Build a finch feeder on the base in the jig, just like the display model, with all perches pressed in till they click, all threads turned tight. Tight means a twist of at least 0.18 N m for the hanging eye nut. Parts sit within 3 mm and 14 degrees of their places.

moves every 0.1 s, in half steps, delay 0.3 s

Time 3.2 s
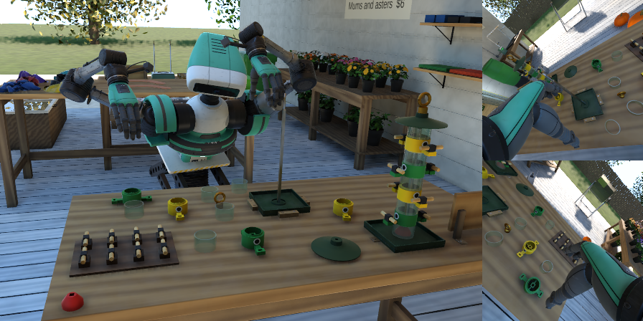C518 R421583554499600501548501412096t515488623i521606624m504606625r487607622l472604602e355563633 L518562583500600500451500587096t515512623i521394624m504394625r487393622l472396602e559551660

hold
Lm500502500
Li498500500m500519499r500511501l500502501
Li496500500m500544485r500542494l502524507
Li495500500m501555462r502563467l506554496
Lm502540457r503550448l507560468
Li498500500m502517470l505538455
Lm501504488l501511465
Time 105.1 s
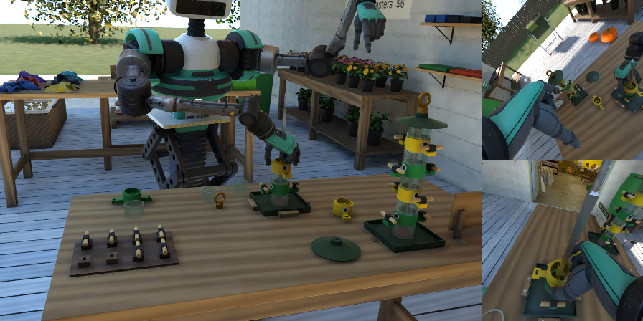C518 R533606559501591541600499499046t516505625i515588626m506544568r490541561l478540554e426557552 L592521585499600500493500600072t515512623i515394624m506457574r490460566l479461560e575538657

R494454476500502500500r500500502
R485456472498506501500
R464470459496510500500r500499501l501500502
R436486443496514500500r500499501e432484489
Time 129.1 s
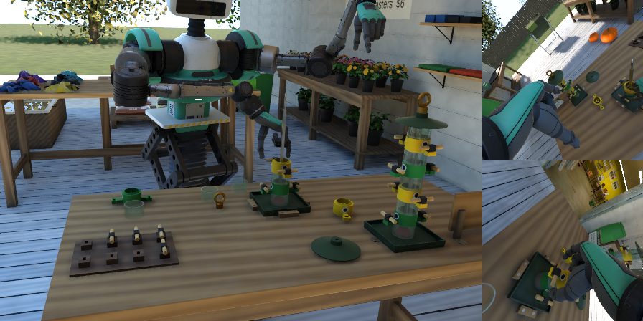C518 R527603573507596471597500523047t515504624i515589625m507544574r490541565l478540559e422550550 L592521585499600500493500600072t515512623i515394624m506457574r490460566l479461560e575538657

R467518490
R488524497
R496528500
R496534500
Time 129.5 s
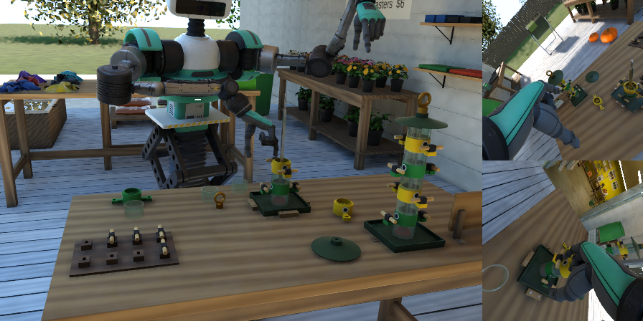C518 R517603570507595471597500523047t515504624i515589625m507544574r490540566l479540559e412549549 L592521585499600500493500600072t515512623i515394624m506457574r490460566l479461560e575538657

R497534497i503499501
hold
Ri505498502
Ri505497502
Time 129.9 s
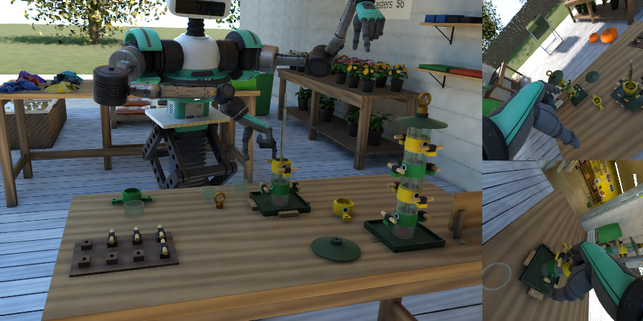C518 R517605570511595471597496523048t515504624i512590624m507544574r490540566l479540559e410550549 L591521585500600500493500600072t515512623i515394624m506457574r490460566l479461560e575538657

Ri506497502
Ri506497502
R500520496i507497502
R505498498i507496501
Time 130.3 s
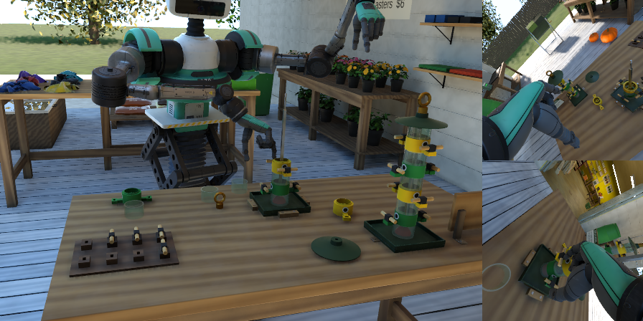C518 R517605570512595471597495523048t515504624i512590625m507544574r490540566l479540559e410551549 L592521585500600500493500600072t515512623i515394624m506457574r490460566l479461560e575538657

R509478500501502513500t500499500i507497501
R506472508504502509500
R494472516510502507500i500501500
R471488528526508508500i496502499
R453506532543512509500i496502499
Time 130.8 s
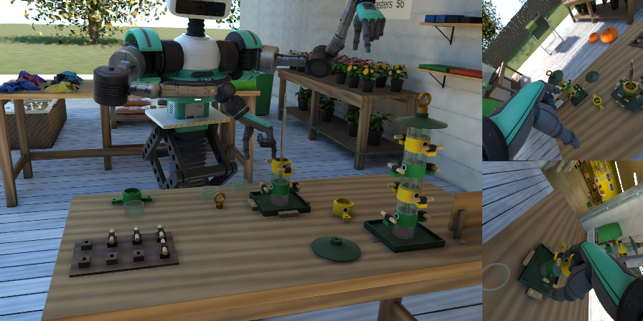C518 R518602570507596472598499522047t515504624i519588626m507544574r490540566l479540559e412549549 L592521585499600500493500600072t515512623i515394624m506457574r490460566l479461560e575538657

R440538522559516509500
R439564511568518509500i499501500e432530515
R452584515567520508500e446538517
R471586524559518505500
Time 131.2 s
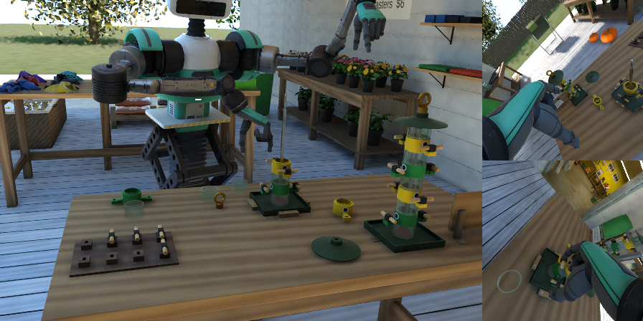C518 R511601576501600493599500516048t515503624i516590626m507544574r490540566l479540559e404550550 L592521585499600500493500600072t515512623i515394624m506457574r490460566l479461560e575538657

R488572532543512503500
R499546527524508500500
R501522517511504500500
hold
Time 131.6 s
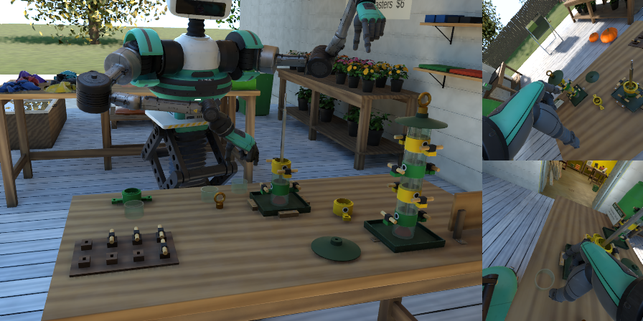C518 R502618582499593537600500503049t515503624i515590626m507544574r490540566l479540559e397559553 L592521585499600500493500600072t515512623i515394624m506457574r490460566l479461560e575538657

hold
hold
hold
hold
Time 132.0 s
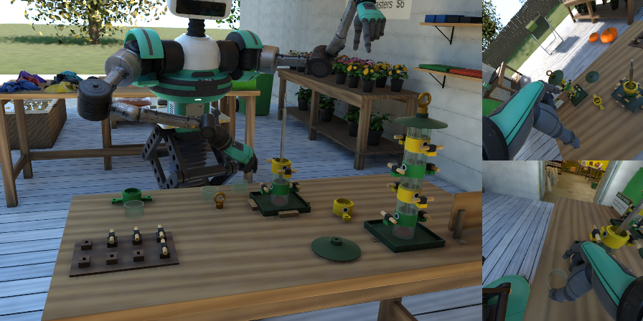C518 R503622585500590544600500501049t515503624i515590626m507544574r490540566l479540559e397561554 L592521585499600500493500600072t515512623i515394624m506457574r490460566l479461560e575538657

hold
R496514502
R495532502498498501500
R495544502
R498542501
R500536500
R500526500t500503500i500498500
